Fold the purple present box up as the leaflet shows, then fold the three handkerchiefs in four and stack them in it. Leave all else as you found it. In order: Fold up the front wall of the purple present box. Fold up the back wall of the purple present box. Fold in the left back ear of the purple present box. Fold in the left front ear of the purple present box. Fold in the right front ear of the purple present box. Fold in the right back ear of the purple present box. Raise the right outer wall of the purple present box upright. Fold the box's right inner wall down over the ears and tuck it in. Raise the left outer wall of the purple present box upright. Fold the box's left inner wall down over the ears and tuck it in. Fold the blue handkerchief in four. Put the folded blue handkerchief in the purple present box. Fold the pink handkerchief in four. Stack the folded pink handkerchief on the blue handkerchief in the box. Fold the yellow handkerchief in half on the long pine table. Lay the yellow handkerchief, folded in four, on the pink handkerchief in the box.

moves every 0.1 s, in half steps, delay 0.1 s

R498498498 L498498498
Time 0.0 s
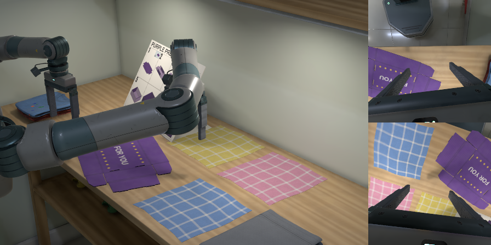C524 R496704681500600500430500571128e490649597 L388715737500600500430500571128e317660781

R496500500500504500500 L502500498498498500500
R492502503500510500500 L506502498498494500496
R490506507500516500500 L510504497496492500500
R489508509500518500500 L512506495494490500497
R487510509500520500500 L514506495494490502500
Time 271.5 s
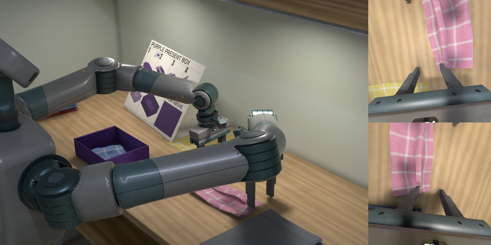C524 R550738632502599512580492560066e534654542 L519738675512599498420509440067e430661703

R480472497508498503500 L489470487494500494500
R466476504510498505500 L478476473491500491500
R455482511512498505500 L472484464491502491500
R449490515512498505500e501500486 L467492456491502489500
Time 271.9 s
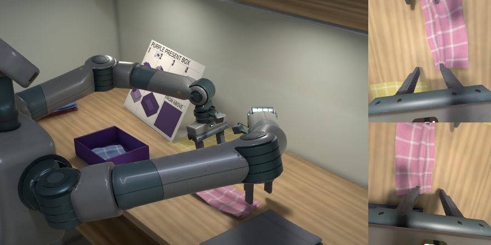C524 R548734632500599516579491560066e534653538 L518734673515599495421509440067e428659706

R451496513512498505500 L471498458491502491500
R459504511510500503500 L477504463493500490500
R468510508510500503500 L482510473493500492500
R478510505 L489510483
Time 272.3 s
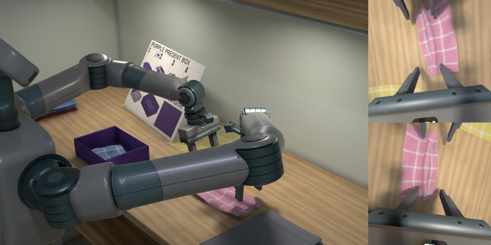C524 R540734634497597522579489560066e534653535 L514734667521597491421511440067e423660710

R488506503
hold
hold
hold
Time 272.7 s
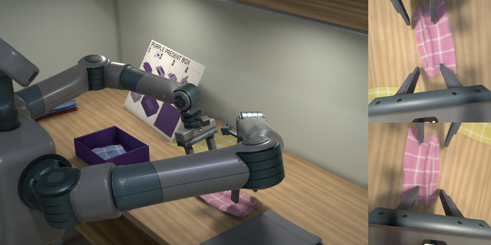C524 R538735635496597525579488560066e534654534 L513735665523597489421512440067e422661711

R495492492498500500497 L492492497502500502497
R493488484496500498494 L486486495502500504494
R490482473492500499500 L477480490502500506500
R486484465490500499496 L469480486503500508496
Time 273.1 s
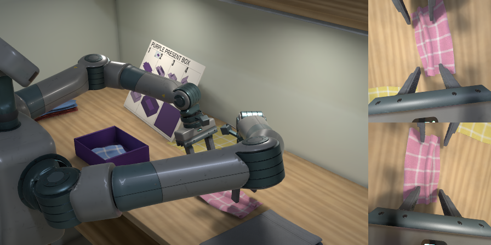C524 R538735634496597524579488560060e534653534 L512735664522597489421511440061e422660711

R483486457490500499500 L463484482505500508500
R481492449488502499495 L456490479505500510495e504478494
R478496445488502499500 L452496477505500512500
R478498443486502499497 L452498477505500512497
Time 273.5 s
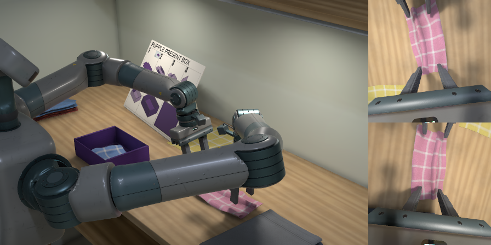C524 R535733627497598518579491560051e534651531 L506732661517598492420509440052e422657711

R478500447488500499500 L454502479505500512500
R483504455488500501500 L461506481505500510500
R485508461490500501500 L467512484505500510500
R488510471492502501500 L473512486503500508500
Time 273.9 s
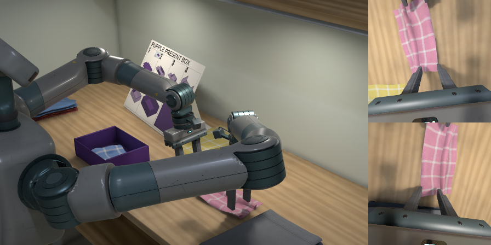C524 R532733618497599512580495560048e533650527 L499733658511599494420506440049e422654710

R491506481 L481510491
R493502490496500500497 L490504495500500502497
hold
hold
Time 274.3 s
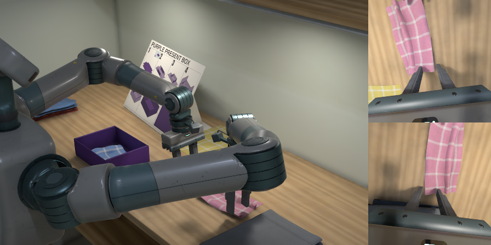C524 R531734615497600509580497560045e533650526 L497734657509600495420504440046e423655709

hold
hold
hold
R494510504502500498500e501502508 L496510500
R492522507e501504514 L496522500500498502500
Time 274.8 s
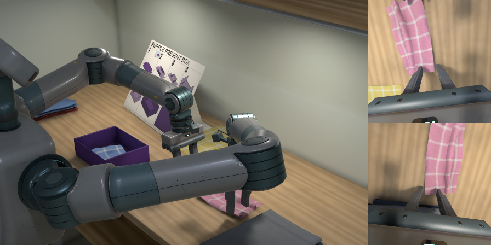C524 R531734615497600509580497560045e533650526 L497734657509600495420504440046e423655709

R492528507e503512512 L494530500
R494526502e503512512 L496526500
R496520500e503512508 L498518500
R498512500e502512506 L498512500
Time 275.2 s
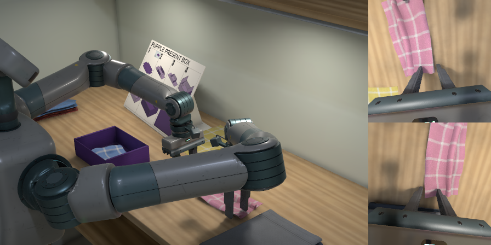C524 R531739616498600509580496560045e534651527 L497739657508600495420503440046e423657709

R500506502e501506510 L500506502
R504500506500502500493e501504512 L504502506500500500493
R507500508e501504512 L507500508
R509500509500500500492 L509500507500500500492
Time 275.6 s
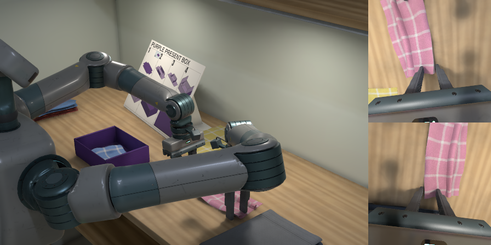C524 R531740616498600509580496560038e534651528 L497740657508600495420503440039e424658709

R509500507 L509500507
R509500507500500500492 L509500507500500500492
R509500507 L509500507
R509500507500500500492 L507500508500500500492
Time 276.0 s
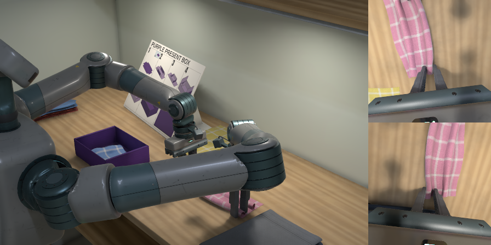C524 R533740618498600509580496560025e534652529 L499740658508600495420503440022e424658709

R509500507 L507500508
R507500508500500500497 L507500508
hold
R500500504500500500497 L502500504
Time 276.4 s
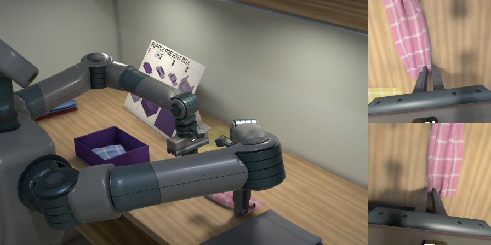C524 R534740619498600509580496560015e534652530 L500740659507600495420503440014e425658708

hold
R498500500500500498494 L498500500500500498493
L498500500500500498493
L498500500500500500495
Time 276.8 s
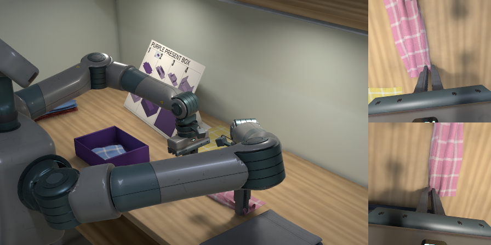C524 R535740619498600509580496560010e534652530 L501740660508600496420504440011e425658708

L498500500500500500495
R498500500500500500496 L498500500500500500495
hold
hold
hold
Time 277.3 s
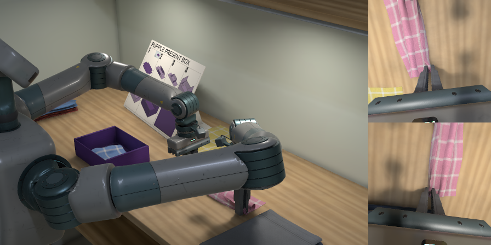C524 R535740619498600509580496560010e534652530 L501740660508600496420504440009e425658708

hold
R500488500498500502500 L498488500498500502500
R500474500496500504500 L500474502496500504500
R502456502496500504500 L502456504496500504500
R502442504496500504500 L505444508496500504500
R503430508 L507430512
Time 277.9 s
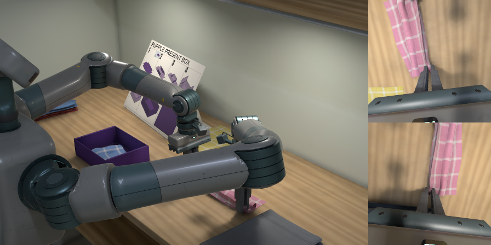C524 R535737619497600508580498560010e534651531 L501737660506600494420501440009e425657708

R505420512 L511420515
R505416516 L513414521
R507414518e489458521 L512416523
R507420520 L512420523
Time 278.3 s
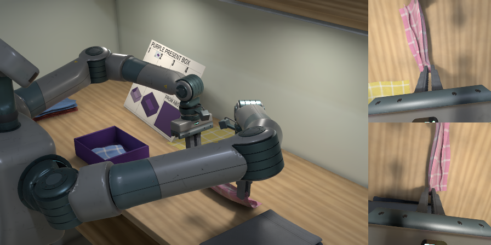C524 R536726621495600507580499560010e533646532 L503726662505600493420500440009e424652707

R505428518 L510430523
R503440516 L509440521
R503452514 L507454518
R501468510 L503468512
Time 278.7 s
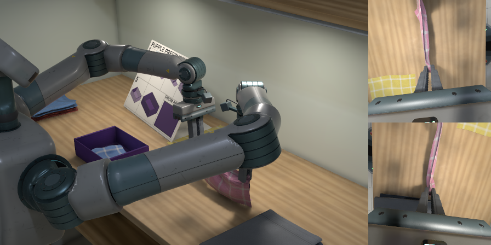C524 R537714624495600507580499560010e531640534 L505714666505600493420500440009e424647706

hold
hold
hold
hold
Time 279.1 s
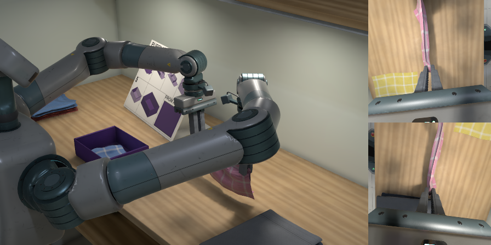C524 R538711625495600507580499560010e530639536 L506711667505600493420500440009e424645706

hold
hold
hold
hold
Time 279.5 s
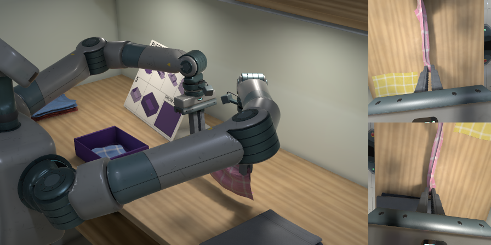C524 R538711625495600507580499560010e530639536 L506711667505600493420500440009e424645706

hold
hold
hold
hold
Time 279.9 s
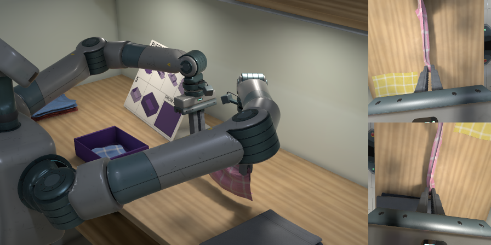C524 R538711625495600507580499560010e530639536 L506711667505600493420500440009e424645706

hold
R504508504 L504508504e506502496
R511518507 L509518507
R513530509500500502500 L511528509
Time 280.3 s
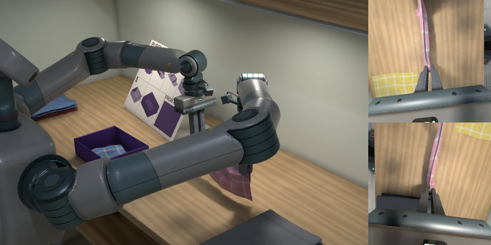C524 R538711625495600507580499560010e530639536 L506711668505600493420500440009e424645706

R509536507 L509536507
R498544500 L498544502
R485550491 L485550493
R471554480 L471554482
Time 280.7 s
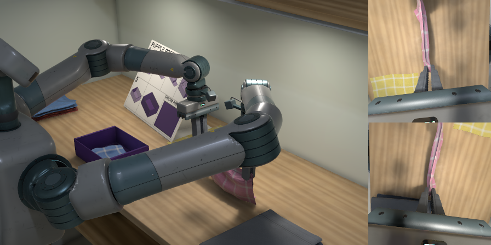C524 R540716627494600507580500560010e531642537 L508716669505600493420500440009e425647705

R462556472 L462556472
R456554467 L456556467
R454554465e505518480 L454554465
R454552465 L454552467
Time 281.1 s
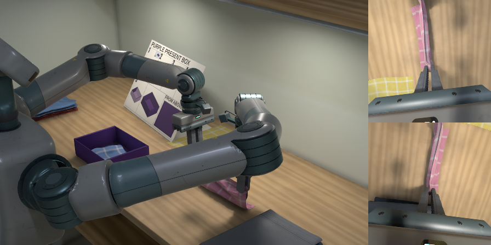C524 R535725623495600507580500560010e533646534 L503725665505600493420500440009e423651708

R456546469 L456548469
R460540473 L460542473
R466536476 L464536476
R471530480 L469530480
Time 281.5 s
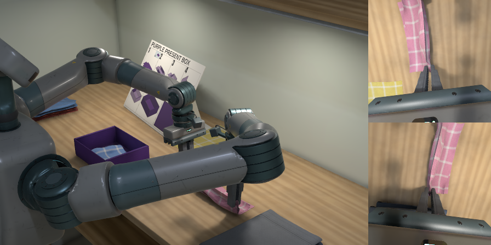C524 R528733618495600507580500560010e533648530 L496733660505600493420500440009e421655710

R475524482 L475524484
R481516487 L483516489
hold
hold
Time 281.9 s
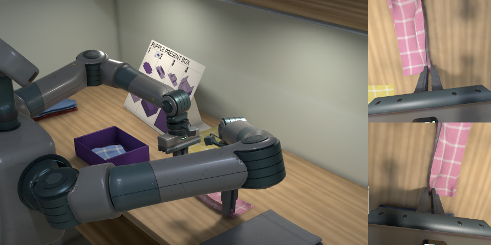C524 R524738615495600507580500560010e533650527 L492738657505600493420500440009e421657711

hold
hold
R494498496498498500510 L492498497500502500510
R487498493496498502512 L485498493498502502513
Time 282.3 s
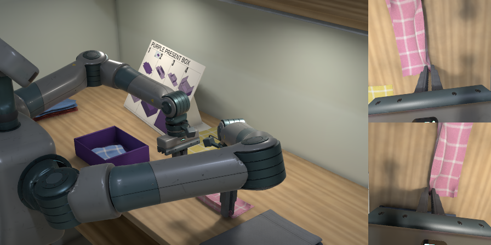C524 R524738615494600507580500560010e533650527 L492738657505600493420500440009e421657711

R483498489 L481498489496502504500
R479498487496500504516 L479498485496500504516
R479496485496500504500 L479496483496500504500
R477496486494500506516 L479496483496500504516
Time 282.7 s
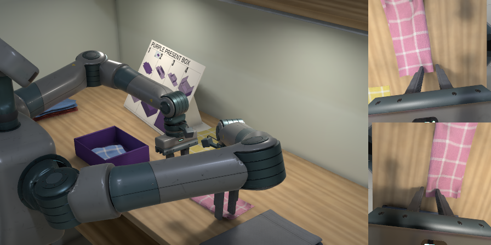C524 R522738613493600505580502560038e533650527 L490738655503600492420497440038e420658712

R479496485 L479496485496500506500
R479496487496500504514 L479496487496500506514
R485496491
R490496495498500502500
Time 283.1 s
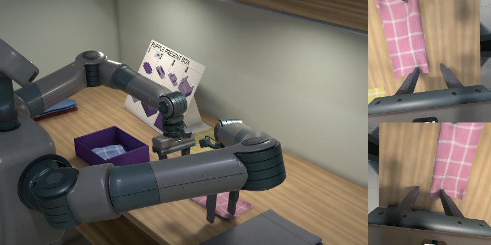C524 R519738611490599503579506560068e533650527 L487738653500599490420494440068e420658712

hold
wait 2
L498500498
L496502496498498498500
L494504494
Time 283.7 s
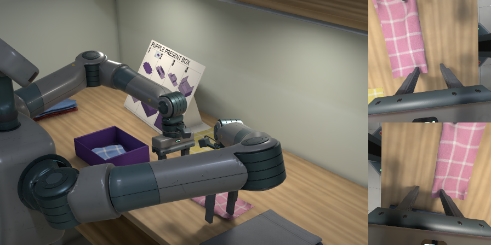C524 R518738610489599502579507560068e533650527 L486738653499599489420493440068e420658712

L492502495
L487500493
L485498491e498492500
L483498489e498492500
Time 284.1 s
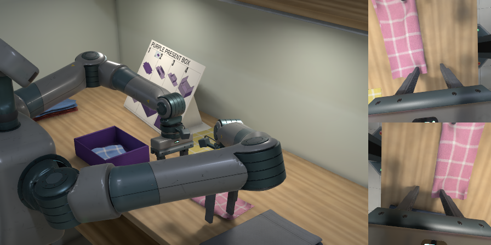C524 R518738610489599502579507560068e533650527 L485739652500599488421493440068e419658712

L485498491e502496498
L487498493
hold
hold
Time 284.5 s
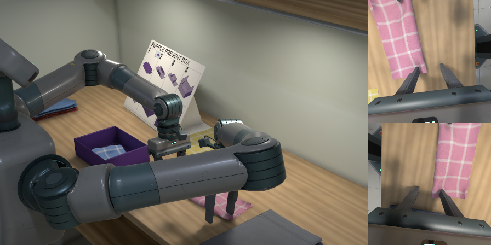C524 R518738610489599502579507560068e533650527 L483739650500599488421493440068e419657712

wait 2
R498490500 L498490500
R498482500500502500500 L498482500500502500500
R498474500500508500500 L498474502502508500500
R498470498498514500500 L496470506504514500500
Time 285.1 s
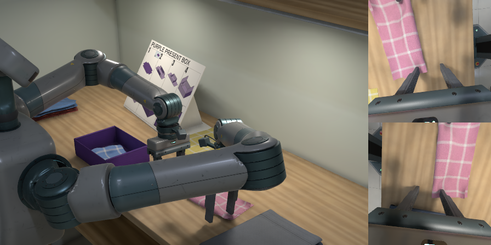C524 R518737610489599502579507560068e533650526 L483738650500599488421493440068e419657712

R498470498496520498500 L495470508504520498500
R498470500496524498500e495476508 L495470508504522498500
R498472502496526498500 L495472508504524498500
R498476502496528498497 L495474510506526498497
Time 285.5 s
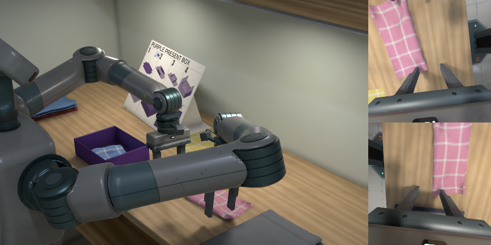C524 R518733610490599502585507553068e533647526 L483733651500600490415495447068e418654712

R498480500496532498500 L495480510506530498500
R498486500494534498500 L493486513508532495500
R498492500494536498500 L493492513508534495500
R498496500494538498500 L493496513508536495500
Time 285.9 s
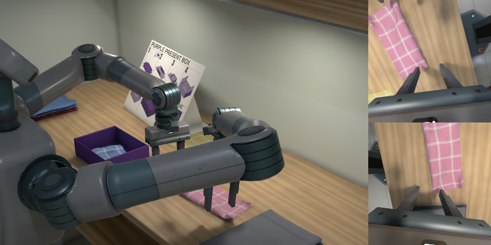C524 R518730610491600501592508538065e532644527 L482730653500600493408497461065e418652712

R498498500494542498500 L495498512508538495500
R498498500494544498497 L495498514508540495496
R498498500494546498500 L495498514510542495500
R498498500492548497496e495484518 L495498512510544495500e500494500
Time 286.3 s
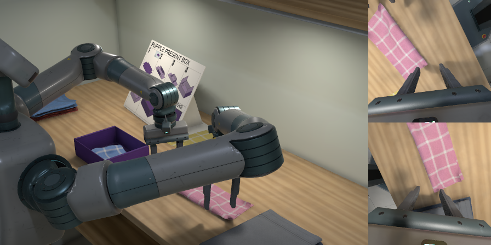C524 R518729611492600500598508516063e532643528 L482730655502600497402501480061e417652713

R502498506492548497500 L497498510510546495500
R509498513492550497500 L499498508510548495497
R518498523492548499500 L503498508510548495500
R522498531494548498497 L505498508510548495500
